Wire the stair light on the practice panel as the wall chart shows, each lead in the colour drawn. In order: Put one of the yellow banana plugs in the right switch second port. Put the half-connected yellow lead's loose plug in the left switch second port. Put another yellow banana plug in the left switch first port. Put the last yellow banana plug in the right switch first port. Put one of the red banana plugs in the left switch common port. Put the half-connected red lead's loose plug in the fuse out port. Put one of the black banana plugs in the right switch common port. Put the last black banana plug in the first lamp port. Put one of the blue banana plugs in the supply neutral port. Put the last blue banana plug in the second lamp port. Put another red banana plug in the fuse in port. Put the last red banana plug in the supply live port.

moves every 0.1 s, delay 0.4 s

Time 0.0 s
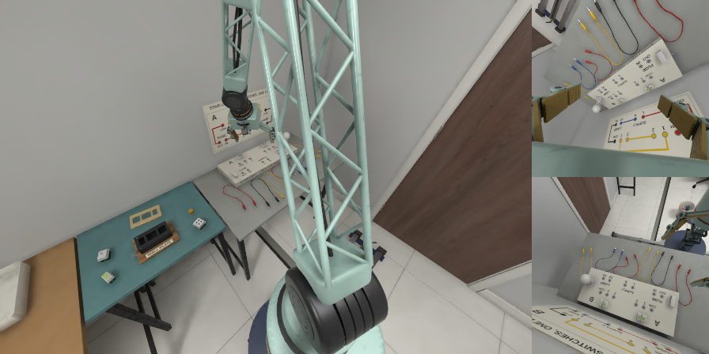C543 R483627457515587548402507516176e499459350

hold
B500496500
B500486500
B500473500
B500459500
B500449500
B501442500
B501439500
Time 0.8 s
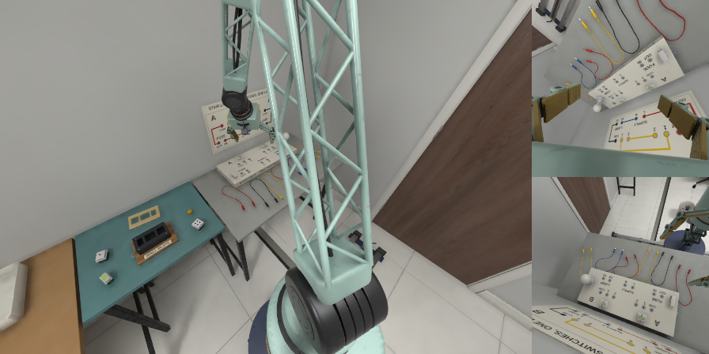C543 R483626457515586548402508516176e498459349

B500440500
B500445500
B500453499
B500464500
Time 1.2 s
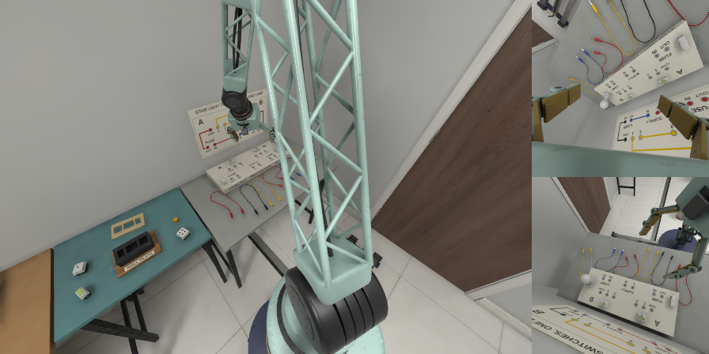C543 R483626457515587548402508516176e496459348

B500478500
B500491500
hold
hold
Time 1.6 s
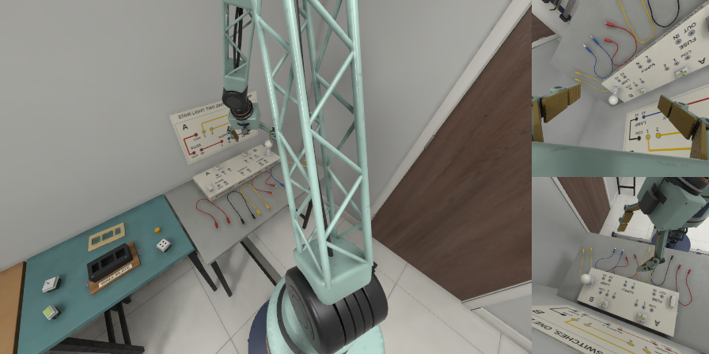C544 R483627457514587547402507516176e497459349

hold
hold
hold
R502501501500501500460
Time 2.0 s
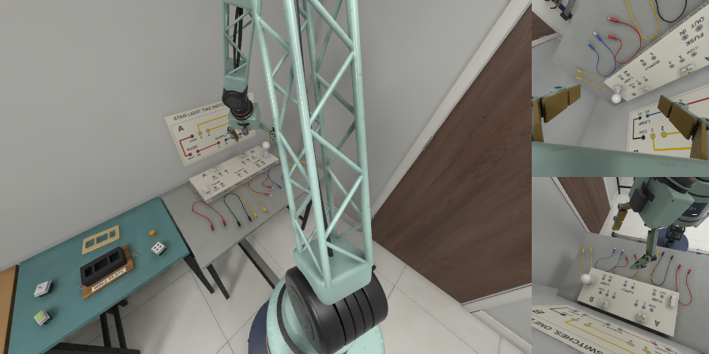C543 R483627457514587548402507516176e499459350

R510507508500506499460
R520515517499512499460
R529524525499519498460
R535527528500524498460
R536526527501526497460
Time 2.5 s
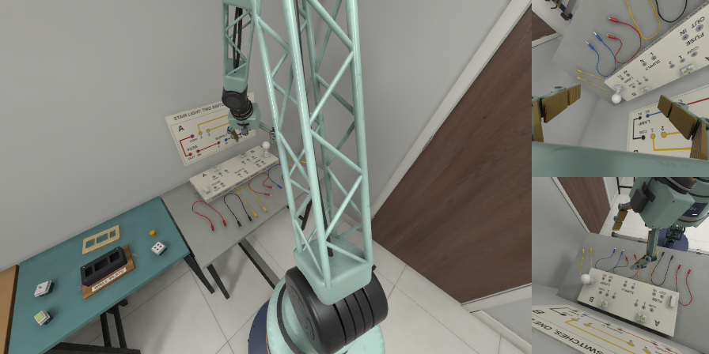C543 R484627457515587548402507517176e499459350

R536525526502526497460
R534523524503526496460
R533523523503527496460
R532523522504527496460
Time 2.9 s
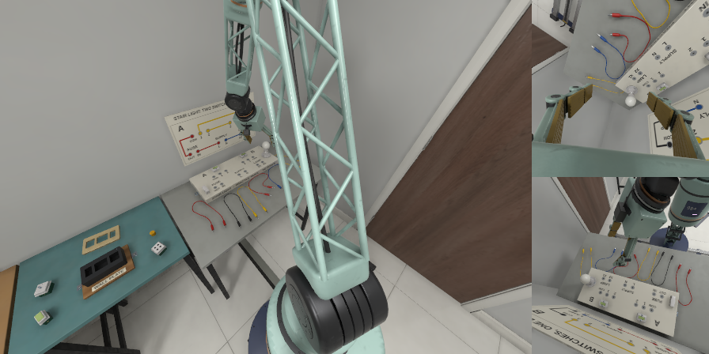C543 R494635465527587541409509540126e497467364

R532522521504526496460
R532521520505526496472
R532522520505526496500
R532522518505526496500
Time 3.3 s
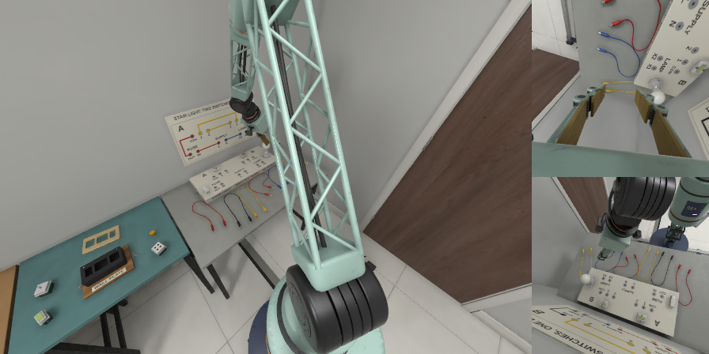C544 R509645475543586529430511571068e495481380

R532523518505526496500
R532524517505526496500
R533524516505525496500
R533526515505525496500
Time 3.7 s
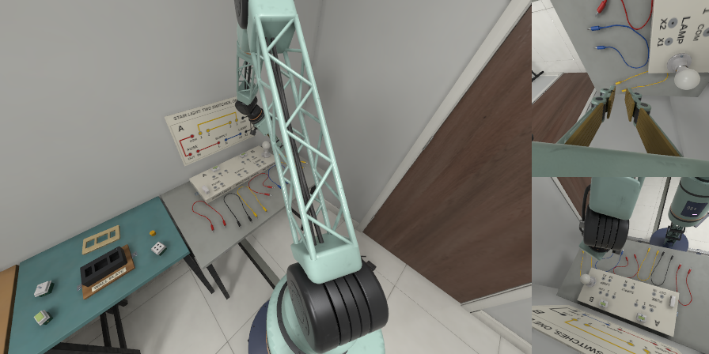C543 R521654483555583513462510592026e496496396

R534528514504525496500
R535533513504525496500
R535537511504524496500
R529536507502517497500
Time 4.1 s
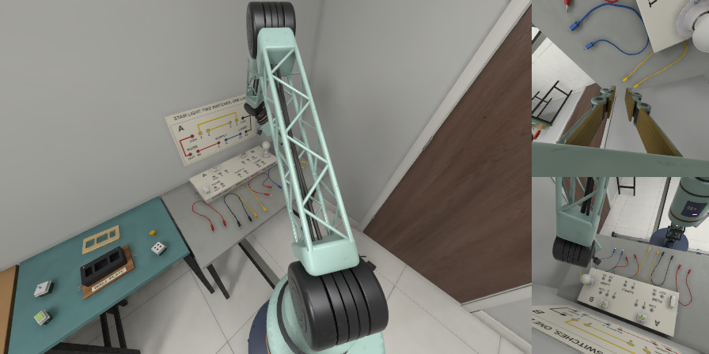C544 R535664490560580495500506600026e501514411

R520531503501509498500
R512521500
R506513499501500499500
R502506500
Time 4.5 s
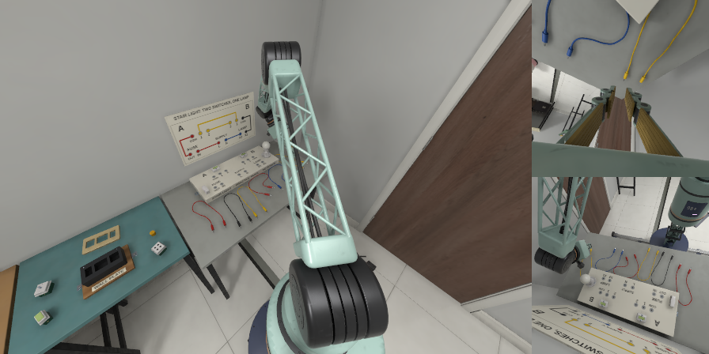C544 R549676496558578476537501593026e511536424

R501503500
R500501500500499500500
hold
hold
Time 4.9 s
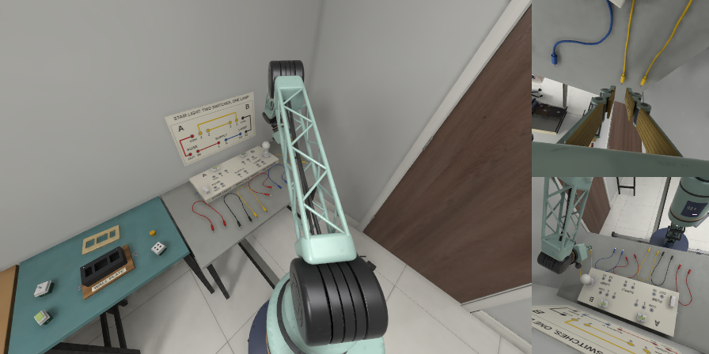C543 R555686496557577471545500589026e515547429

hold
R503512499
R506523499500499500500
R508528498500498500500
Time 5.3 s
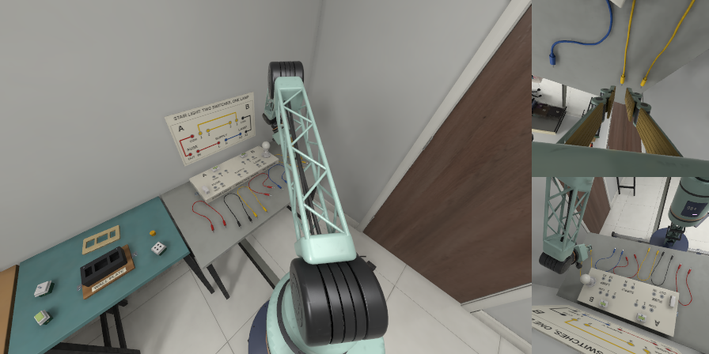C544 R555687496557577471545500589026e515548429

R505523499
R503515499
R501510500
R501504499
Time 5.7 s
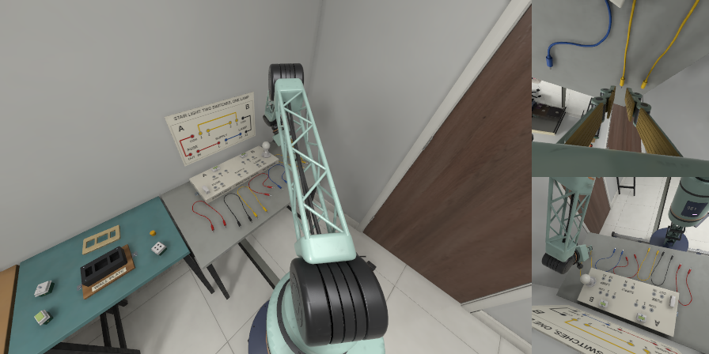C543 R556692496557577472544500590026e516550430

hold
hold
hold
R499502500
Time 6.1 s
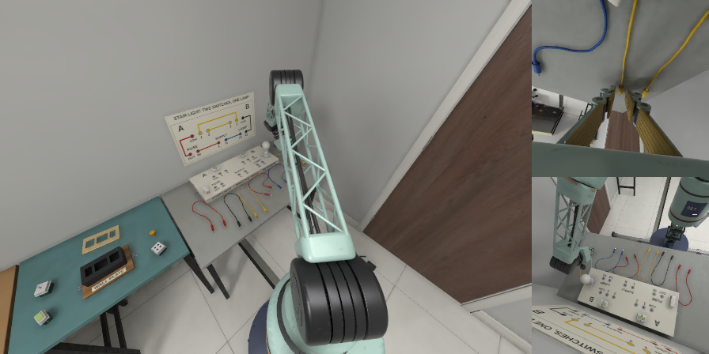C543 R558699496558577472543500590026e516555432

R500503500
R500505500
R500505500
R500505500
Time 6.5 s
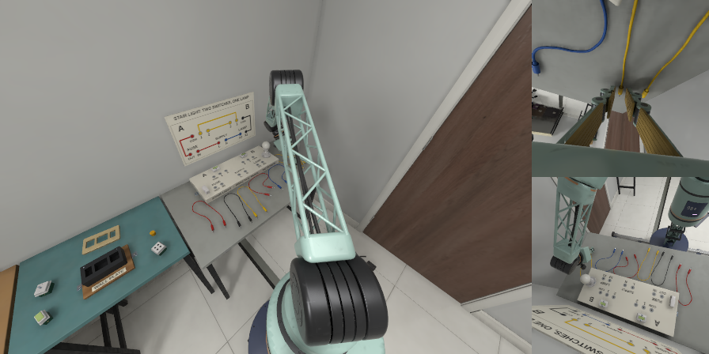C543 R558699495558577473543500590026e516555432

R500500500
hold
hold
hold
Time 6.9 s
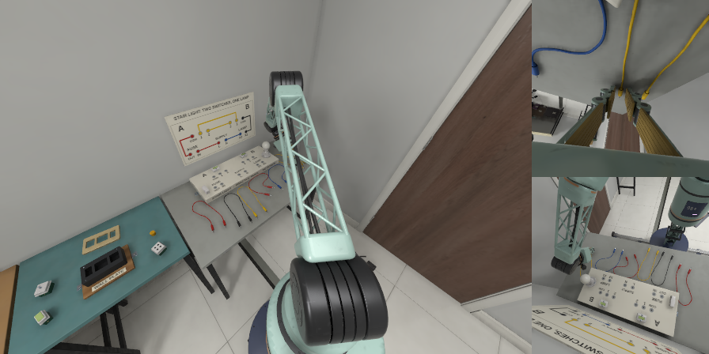C543 R558700496558577472543500590026e516556432

hold
hold
R499501500
R499501500500500500474
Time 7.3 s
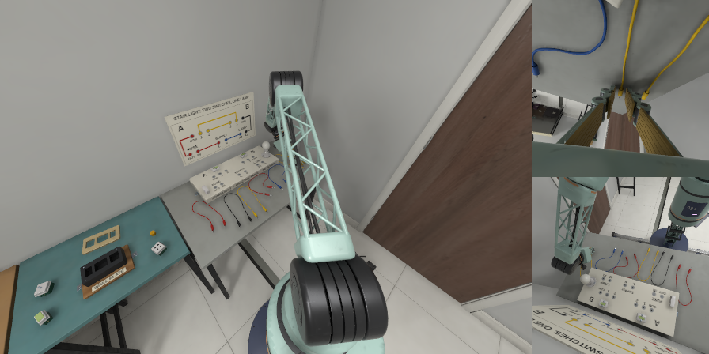C543 R558700495558577473543500590026e516556432

hold
hold
hold
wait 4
R491495490498498500500
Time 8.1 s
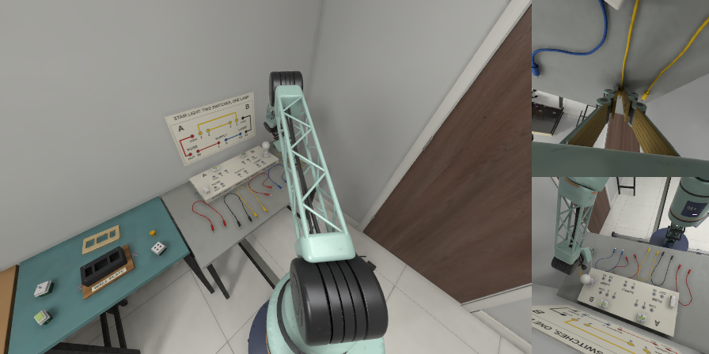C543 R558700495558577472543500590012e516556432

R480489478496497499500
R467484465495495498500
R461484458493494499500
R458485453490494499500
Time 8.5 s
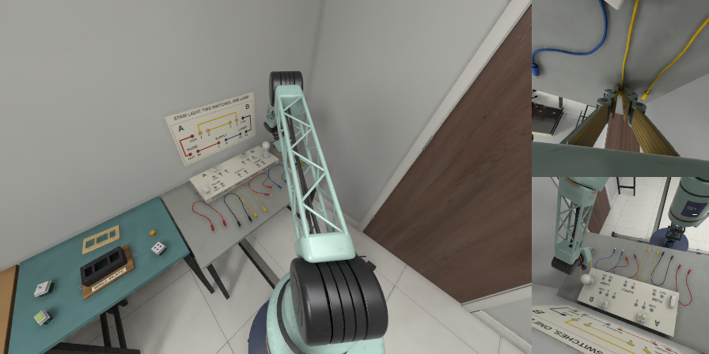C543 R557700495558577472543500590011e516556432

R457487452490494499500
R456490452490494498500
R456491452490494498500
R455492453490494498500
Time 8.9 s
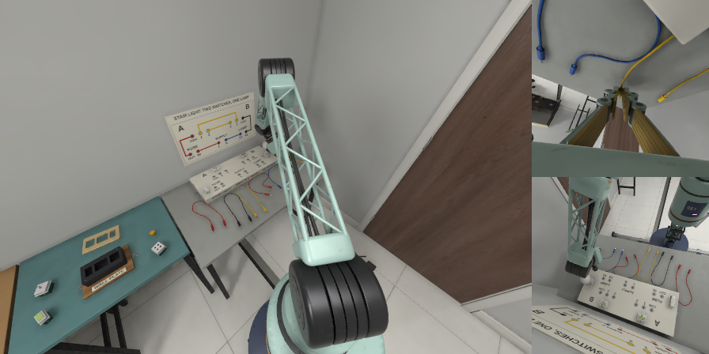C543 R544695481562574473534505594011e507545427

R454492454491493498500
R452491457494493500500
R450489459498495503500
R449486465505500510500
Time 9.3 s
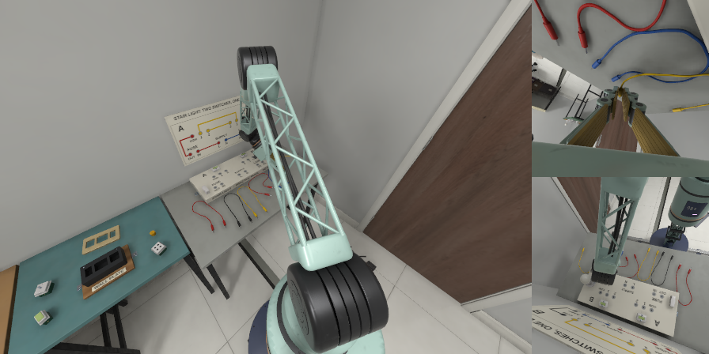C544 R527691461567569472524515596011e491536420

R450484470511504516500
R455482479514508521500
R461484488515511522500
R467486496515513522500
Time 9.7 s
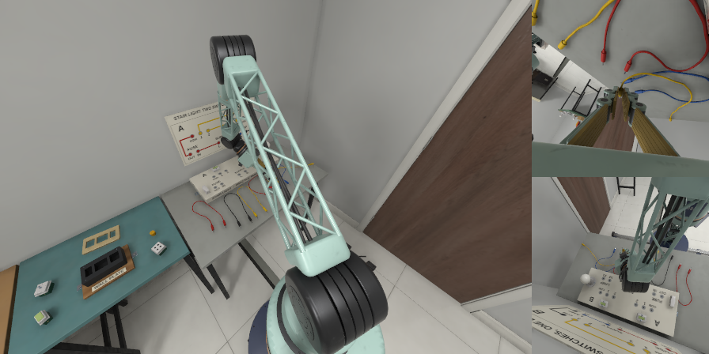C543 R507687444569568477513519597011e473529411

R471488501515514522500
R474488505515515521500
R477489510515515521500
R479491514515516521500
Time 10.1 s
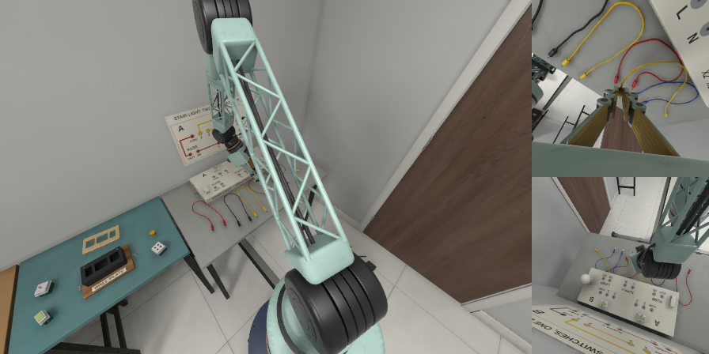C543 R489680437549587489520501598011e472506396

R481492517515516520500
R481493521515514520500
R481495526516512521500
R480496532518509522500
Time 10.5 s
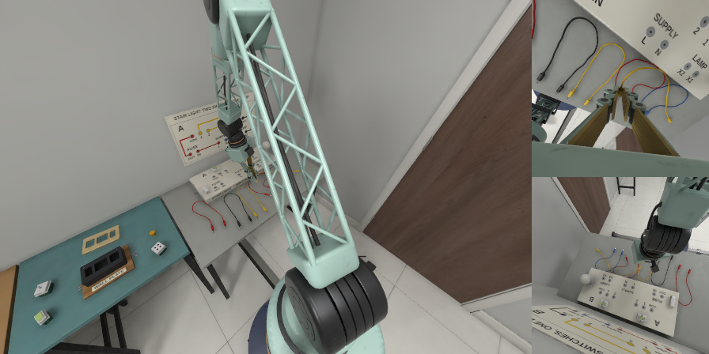C543 R479676439523597502541488590011e481491386

R480498539519507522500
R482500543519508521500
R485503544518511520500
R489503547517514520500
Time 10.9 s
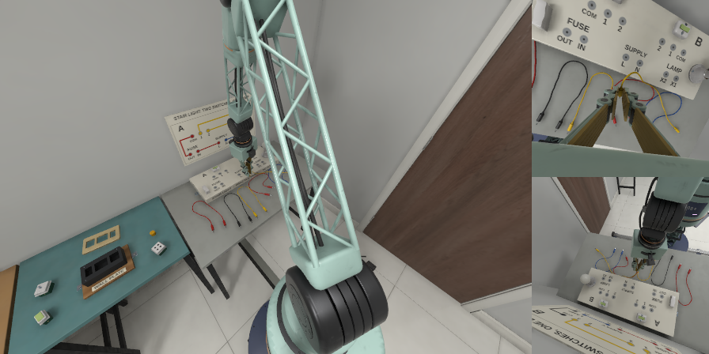C543 R471674448498598521562484577011e489485383

R492505548515516520500
R493508550515517520500
R494510549514516519500
R496513543512512514500
